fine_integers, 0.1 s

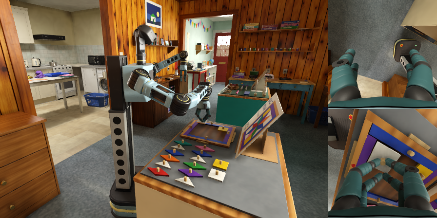R 468 -84 70, 0 0 -100, 100 8 0, 7, tips 19 -10 130, 19 13 130, -19 6 128, -19 -6 128. L 355 450 260, 0 0 -100, 0 -100 0, 112, tips 19 66 131, 19 -66 131, -19 -66 131, -19 66 131. Base. Camera 274 -1193 504, -6 95 -31, 100 6 0
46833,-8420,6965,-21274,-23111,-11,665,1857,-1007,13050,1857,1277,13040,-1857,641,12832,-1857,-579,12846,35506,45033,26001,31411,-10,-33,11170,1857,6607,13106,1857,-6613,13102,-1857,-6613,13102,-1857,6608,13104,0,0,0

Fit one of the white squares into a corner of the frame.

46843,-8400,6537,-21278,-23106,0,0,1857,-305,12686,1857,6,12465,-1857,31,12539,-1857,-17,12548,35508,45040,25996,31421,-11,-17,11170,1857,6607,13106,1857,-6613,13102,-1857,-6613,13101,-1857,6609,13104,6,3,-2
